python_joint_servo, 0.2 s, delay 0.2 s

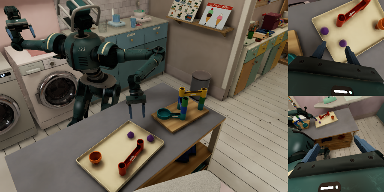R joints 58 78 10 124 -46 90 1, 266 -246 474, 41 73 -55, 89 -46 5, 110. L joints 86 122 -97 133 -122 59 54, 290 525 129, 46 30 -84, 55 -84 0, 61. Torso joints 370. Base. Camera 1092 899 889, -76 -32 -57, -39 92 1
right.servo_j([1.019, 1.363, 0.182, 2.157, -0.795, 1.578, 0.011])
right.gripper.move(0.110)
left.servo_j([1.505, 2.137, -1.697, 2.329, -2.133, 1.030, 0.942])
left.gripper.move(0.061)
torso.move(0.370)
base.move(0.000, 0.000, 0.000)

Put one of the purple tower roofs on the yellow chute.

right.servo_j([1.026, 1.367, 0.173, 2.156, -0.793, 1.575, 0.009])
left.servo_j([1.514, 1.999, -1.748, 2.340, -2.253, 1.038, 1.078])
torso.move(0.369)
